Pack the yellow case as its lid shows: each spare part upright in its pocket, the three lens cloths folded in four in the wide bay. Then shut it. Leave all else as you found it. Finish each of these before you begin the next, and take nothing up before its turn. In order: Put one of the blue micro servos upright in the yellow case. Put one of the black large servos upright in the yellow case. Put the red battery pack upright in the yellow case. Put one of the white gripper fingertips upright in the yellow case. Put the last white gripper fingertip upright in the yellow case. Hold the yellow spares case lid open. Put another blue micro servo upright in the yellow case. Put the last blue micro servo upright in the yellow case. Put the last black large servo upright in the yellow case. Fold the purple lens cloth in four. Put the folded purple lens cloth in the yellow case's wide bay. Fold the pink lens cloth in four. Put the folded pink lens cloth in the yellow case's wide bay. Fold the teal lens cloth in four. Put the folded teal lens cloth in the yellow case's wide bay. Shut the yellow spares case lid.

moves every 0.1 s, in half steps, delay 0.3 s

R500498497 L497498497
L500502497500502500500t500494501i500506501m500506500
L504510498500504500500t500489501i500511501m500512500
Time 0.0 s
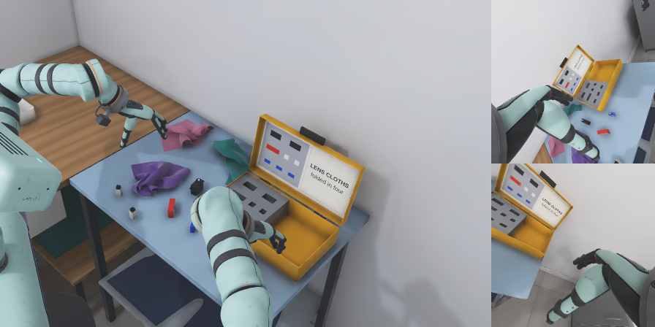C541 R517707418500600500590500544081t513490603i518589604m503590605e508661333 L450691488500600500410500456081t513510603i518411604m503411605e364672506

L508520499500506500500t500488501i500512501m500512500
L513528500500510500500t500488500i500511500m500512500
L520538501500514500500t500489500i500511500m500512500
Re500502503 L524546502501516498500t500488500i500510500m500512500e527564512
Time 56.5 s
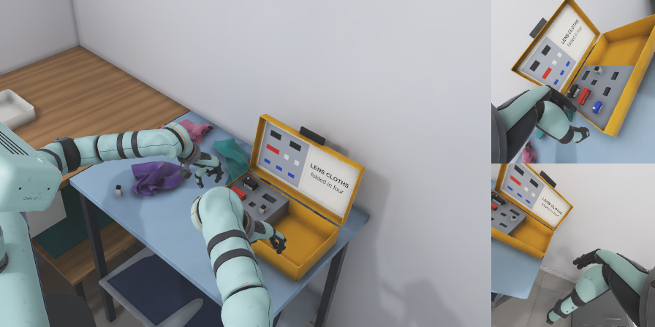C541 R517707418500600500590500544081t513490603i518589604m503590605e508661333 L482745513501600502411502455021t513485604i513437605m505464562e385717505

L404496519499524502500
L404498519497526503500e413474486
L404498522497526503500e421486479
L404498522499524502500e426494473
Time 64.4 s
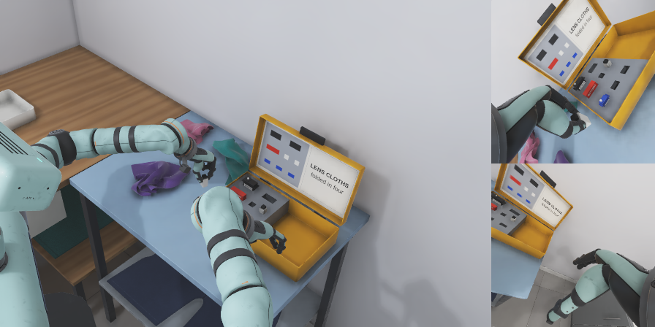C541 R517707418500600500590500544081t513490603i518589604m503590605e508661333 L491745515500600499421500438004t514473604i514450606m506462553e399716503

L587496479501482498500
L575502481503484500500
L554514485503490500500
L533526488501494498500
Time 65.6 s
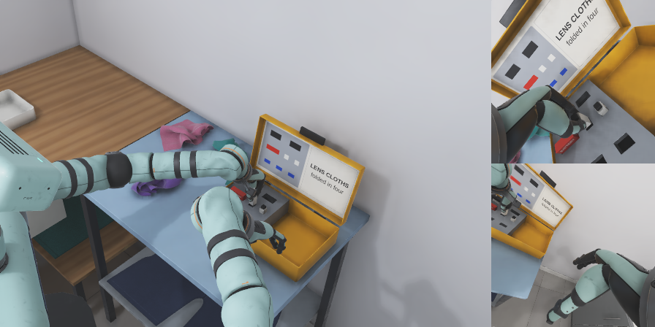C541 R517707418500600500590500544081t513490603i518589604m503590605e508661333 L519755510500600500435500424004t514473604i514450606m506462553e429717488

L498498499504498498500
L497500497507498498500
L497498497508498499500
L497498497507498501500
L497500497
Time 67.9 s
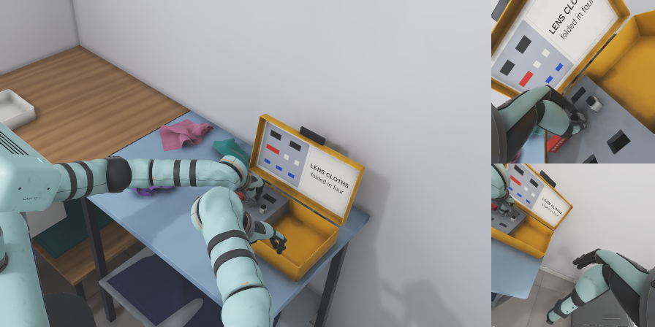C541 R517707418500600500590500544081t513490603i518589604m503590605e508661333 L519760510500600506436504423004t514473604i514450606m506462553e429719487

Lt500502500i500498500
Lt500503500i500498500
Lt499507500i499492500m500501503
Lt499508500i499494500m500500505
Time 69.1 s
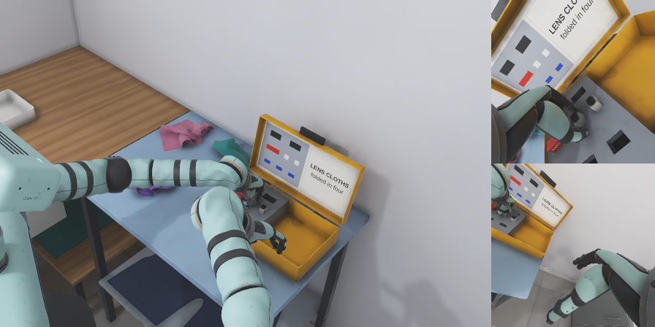C541 R517707418500600500590500544081t513490603i518589604m503590605e508661333 L519760510500600505436504423019t512484604i513441605m506463562e429719487

hold
R498498496t500505501i500495501m500494500 L498492499i500498500
R501498493500502500500t500511501i500489501m500489500 L498482499
R502500488t500511501i500488501m500488500 L498470499
R501500486500504500500t500512500i500489500m500488500 L497460497t500499500
R502502481500506500500t500511500i500489500m500488500 L497450497
R503502477500506500500t500512500i500490500m500488500 L497440497
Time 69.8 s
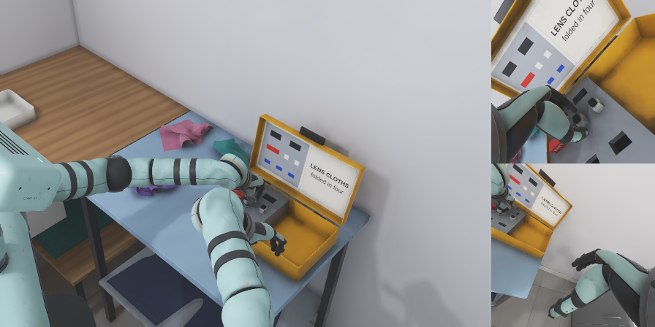C541 R517707416500600500590500543065t513500605i518577606m503578605e508661332 L519756510500600506436504423020t512483604i513439605m506463562e429718487

R504504473500506500500t500504500i500499500m500499500 L495438493503504500500
R505504468500508500500t501517498i500490499m500495499 L490440490504510501500
R508506465500508500500t500502500i500495500m500496500 L486448483504518501500
R507506467500508500500t500501500i500498500m500498500 L481462476506524502500
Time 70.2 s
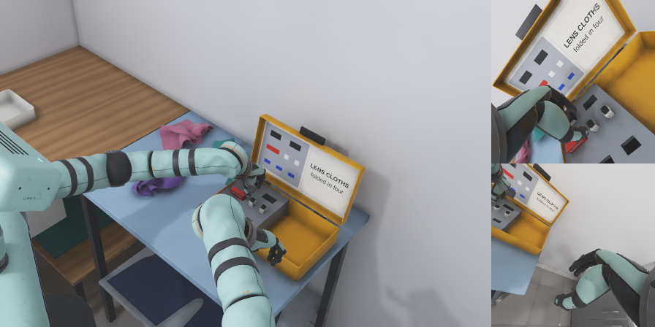C541 R518708412500600500592500539044t513511605i518568606m503567605e508661328 L519746509500600506435505424019t512483604i513439605m506463562e429715489

R507506467500508500500t501514497i500490498m500493499 L478472474506528502500
R507506467500510500500t500499500i500501500m500499500 L476480473506532502500
R507506467498510499500i500502500 L476482473507532504500
R508506465498508499500 L476480473507532504500
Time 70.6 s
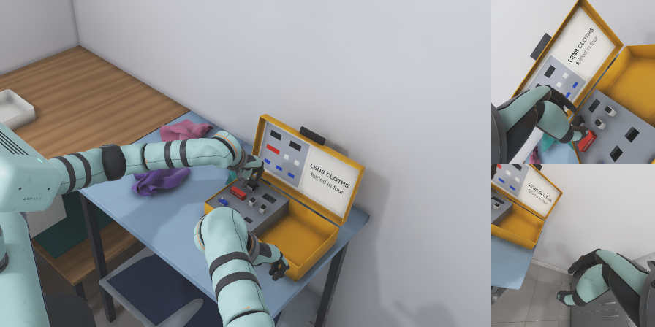C541 R520710405500600500594500533031t513519604i518561605m503564605e508662322 L515737505501599511423508436019t512483604i513439605m506463562e424714493

R507506467500508500500 L474480471507532504500e476492519
R507506467500508500500 L474480471507532504500
R508506465500508500500 L474482471506532505500
R508504468500510500500 L474480471505532504500
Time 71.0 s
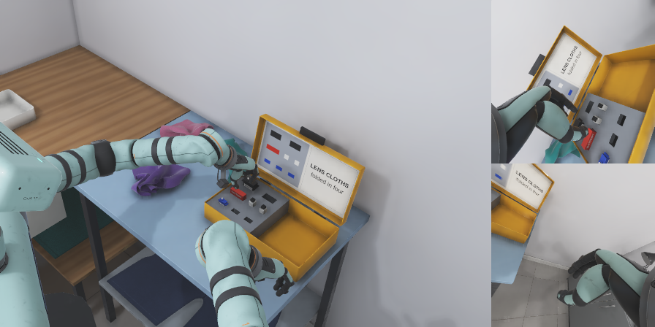C541 R522712398500600500596500527035t513516604i518563605m503563605e507662316 L510733499502599517410509458019t512483604i513439605m506463562e418713497

R507506467500510500500 L474480471506534502500
R507506467500508500500 L476482473507534504500
R507506467500508500500 L476482473507532504500
R508506465500510500500 L474480471506532502500
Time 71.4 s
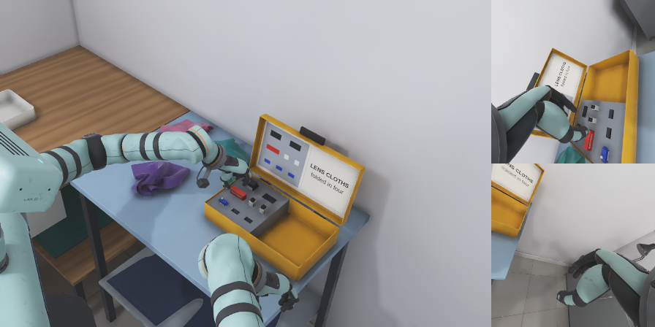C541 R525714390500600501598500519035t513515604i518563605m503563605e506663311 L504729493505597522401509485019t512483604i513439605m506463562e413712501

R508506465499510502500 L474480471506532502500
R507506467497508500500 L474480471507532504500
R507506467498508499500 L476480473507532504500
R507506469500508500500 L476480473506532502500
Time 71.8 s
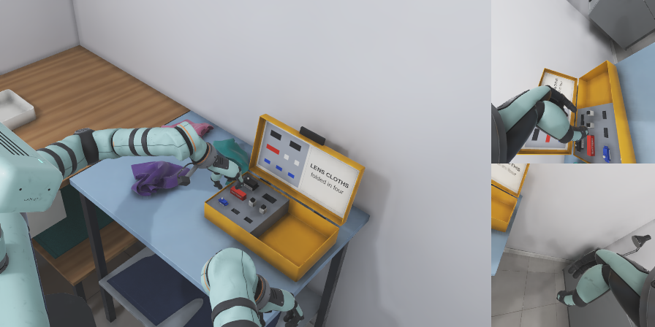C541 R526716383500600500599500513035t513515604i518563605m503563605e505664305 L500726487509596526401507507019t512483604i513439605m506463562e408710503

R507506469500508500500 L476482475506530502500
R506504471500508500500 L478484477505528504500
R505502475500506500500 L481486479505524504500
R504502480500506500500 L486488483504518501500
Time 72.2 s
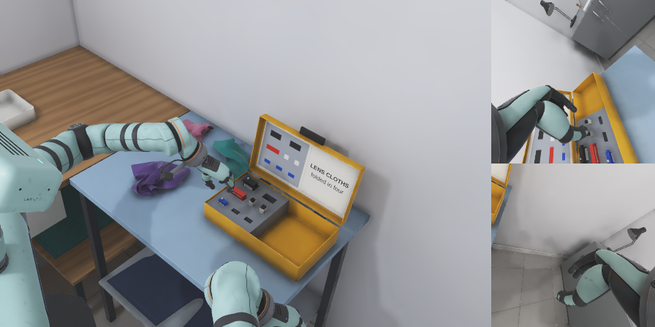C541 R528718376500600500600500507035t513515604i518563605m503563605e503664300 L495722482514595529405504531019t512483604i513439605m506463562e405708505

R503502484 L487490487503514503500
R500500490500502500500 L489492491503512503500
R501500493 L494492495
R498498496 L497494497500502500500
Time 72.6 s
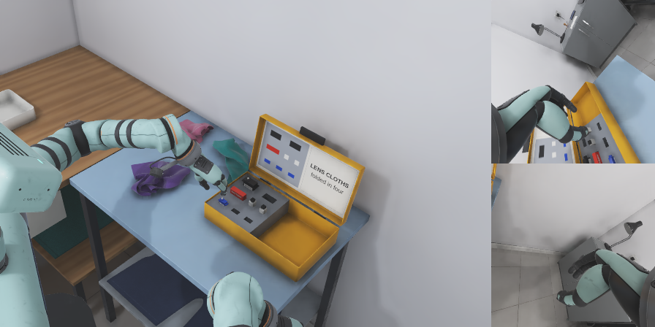C541 R530719372500600500600500503035t513515604i518563605m503563605e501665296 L492720478517594530411501546019t512483604i513439605m506463562e404706506

hold
hold
hold
R498498499
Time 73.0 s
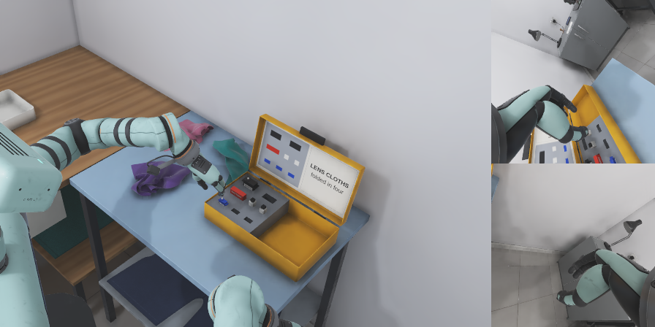C541 R530720371500600500600500503035t513515604i518563605m503563605e501665296 L491719477517594530412501548019t512483604i513439605m506463562e404706506

hold
R497496497
hold
hold
R498496499
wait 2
R498496499
Re503508503 Le506508499
Re503512503 L497496497e509510502
R497496500e503514503 Le509508505
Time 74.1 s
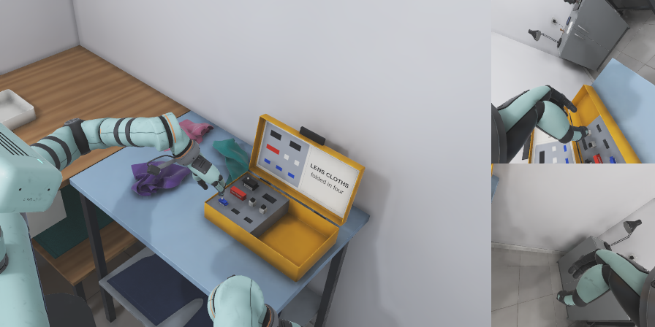C541 R530719371500600500600500503035t513515604i518563605m503563605e501665295 L491719477517594530412501548019t512483604i513439605m506463562e404706506

R497494500e503514503 L498494499e509506508
Re503516500 L497494500e512510507
R497494497e504522501 Le514512509
Re504524501 Le515512510
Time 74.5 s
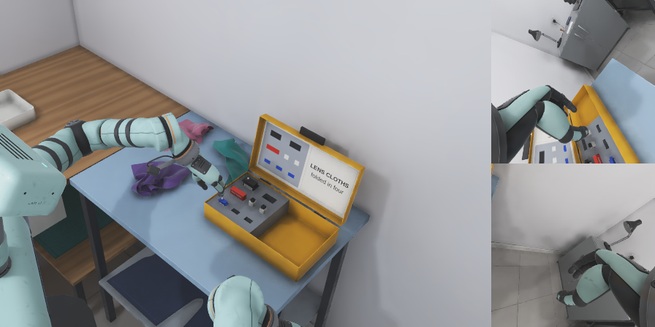C541 R530719371500600500600500503035t513515604i518563605m503563605e501667295 L491719477517594530412501548019t512483604i513439605m506463562e405707507

Re506526502 L498494499e515512510
Re506528502 Le515512510
Re506528502 Le518514510
R497496497498502499500e507532504 Le518516510
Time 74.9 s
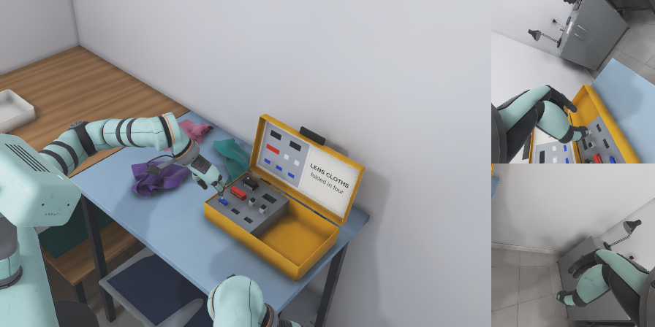C541 R530719371500600500600500503035t513515604i518563605m503563605e502673295 L491719477517594530412501548019t512483604i513439605m506463562e408710509

Re508532506 Le518514510
R497496500500500500500e508534506 Le518516510
Re509536505 Le521518509
Re511538506 Le522518508
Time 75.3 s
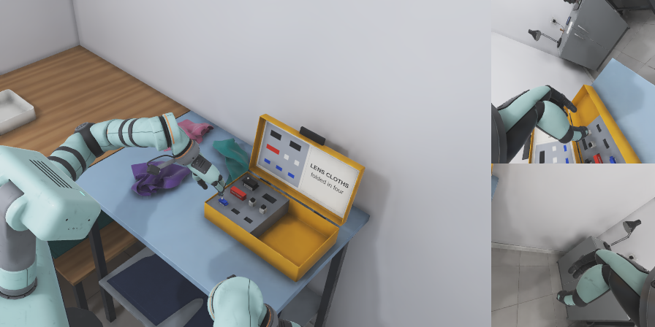C541 R530719371500600500600500502035t513515604i518563605m503563605e503679295 L491719477517594530412501548019t512483604i513439605m506463562e411712511

R498496499e511538509 Le521518506
Re512538510 Le521518506
Re514538511 Le522520505
Re514536511 Le522520505
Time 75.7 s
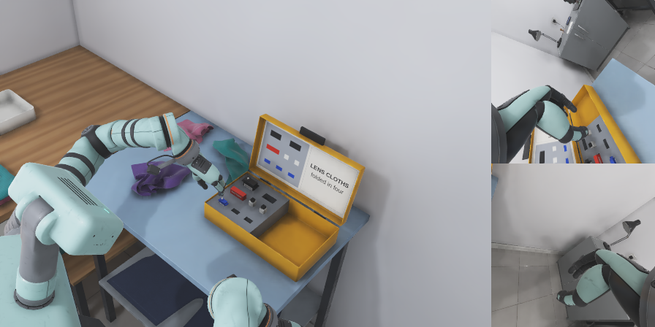C541 R530719371500600500600500502035t513515604i518563605m503563605e504687296 L491719477517594530412501548019t512483604i513439605m506463562e415716513

R498498499e513534513 L498498499e523520503
Re513530513 Le520520504
Re511524512 Le517516501
R497498500e508518509 Le514512501
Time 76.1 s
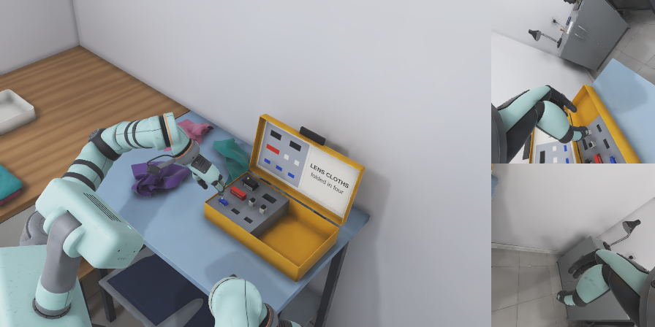C541 R530719371500600500600500502035t513515604i518563605m503563605e507695298 L491719477517594530412501548019t512483604i513439605m506463562e419720515

Re508514509 L497500497
R498502499 L498502499
hold
R498500499 L497498500
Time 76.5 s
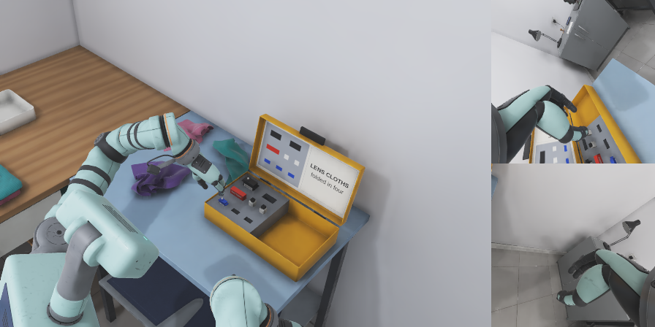C541 R530719371500600500600500502035t513515604i518563605m503563605e508700299 L491719477517594530412501548019t512483604i513439605m506463562e421722515

hold
L500500500
hold
hold
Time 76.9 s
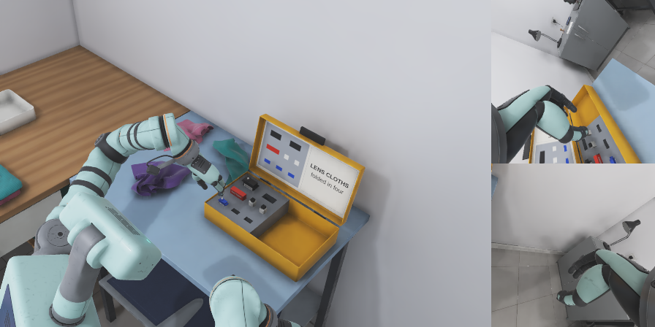C541 R530719371500600500600500502035t513515604i518563605m503563605e508700299 L491719477517594530412501548019t512483604i513439605m506463562e421722515

hold
R496500502503500503500
R496504507506502505500
R497508510512502507500
